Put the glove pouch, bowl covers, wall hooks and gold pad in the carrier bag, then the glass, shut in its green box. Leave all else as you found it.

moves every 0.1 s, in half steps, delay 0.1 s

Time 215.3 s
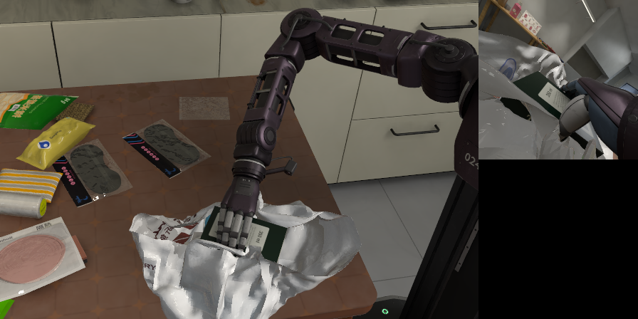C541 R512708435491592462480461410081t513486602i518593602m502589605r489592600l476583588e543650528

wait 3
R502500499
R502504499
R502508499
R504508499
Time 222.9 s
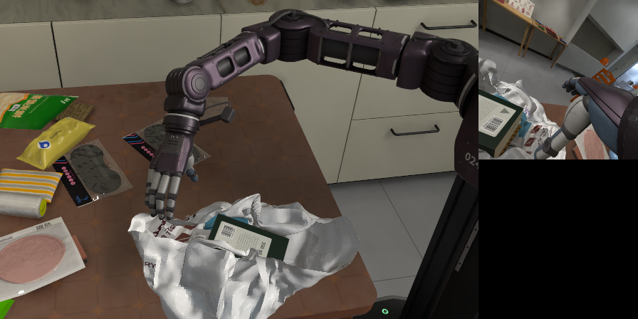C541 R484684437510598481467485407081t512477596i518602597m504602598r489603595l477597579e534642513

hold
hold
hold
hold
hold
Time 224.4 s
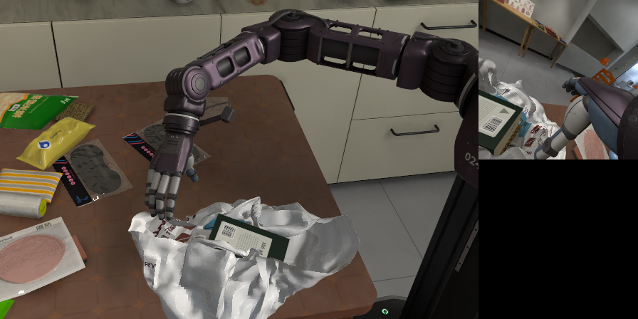C541 R484684437510598481467485407081t512477596i518602597m504602598r489603595l477597579e534642513

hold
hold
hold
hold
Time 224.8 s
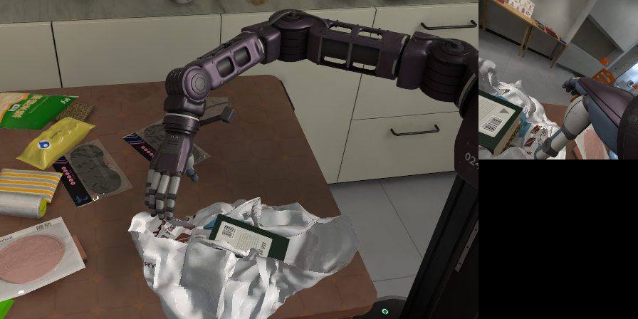C541 R484684437510598481467485407081t512477596i518602597m504602598r489603595l477597579e534642513

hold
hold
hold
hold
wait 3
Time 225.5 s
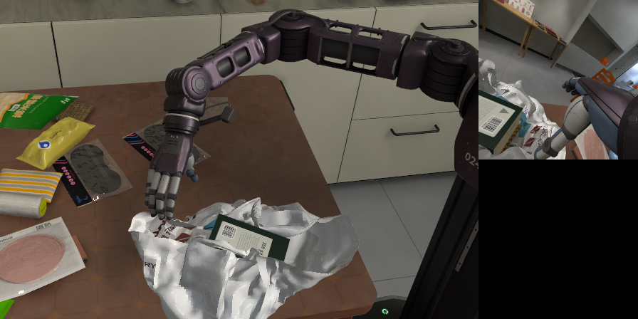C541 R484684437510598481467485407081t512477596i518602597m504602598r489603595l477597579e534642513

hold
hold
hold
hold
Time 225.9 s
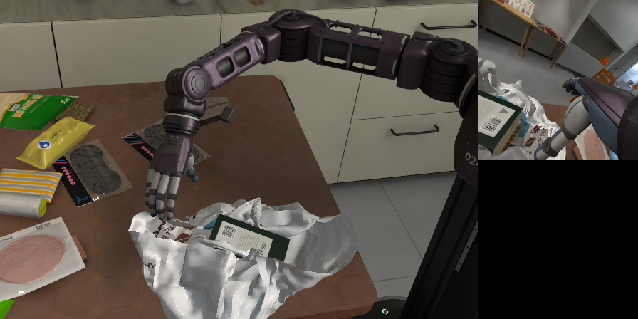C541 R484684437510598481467485407081t512477596i518602597m504602598r489603595l477597579e534642513

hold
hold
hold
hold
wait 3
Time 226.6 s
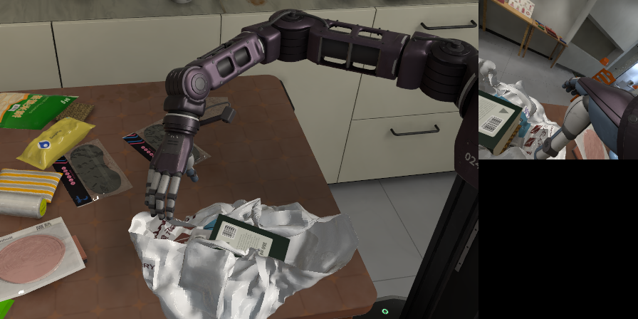C541 R484684437510598481467485407081t512477596i518602597m504602598r489603595l477597579e534642513

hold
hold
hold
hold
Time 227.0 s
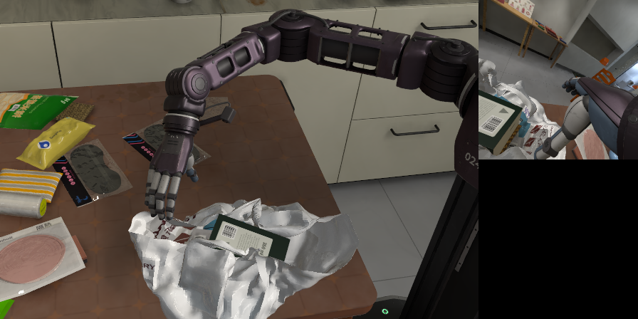C541 R484684437510598481467485407081t512477596i518602597m504602598r489603595l477597579e534642513

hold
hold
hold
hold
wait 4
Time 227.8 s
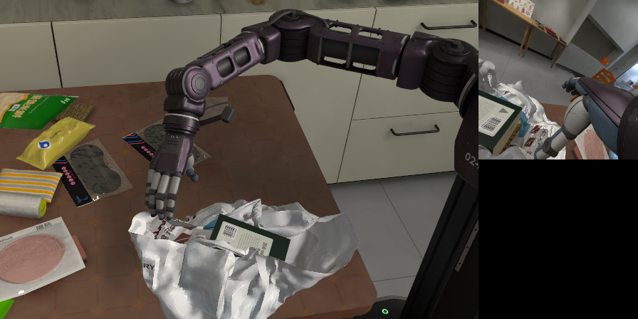C541 R484684437510598481467485407081t512477596i518602597m504602598r489603595l477597579e534642513

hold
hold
R498502500t500503502i500493505m500493505r500493505l500493505
R494508499t500512507i500488508m500488508r500488507l500490508
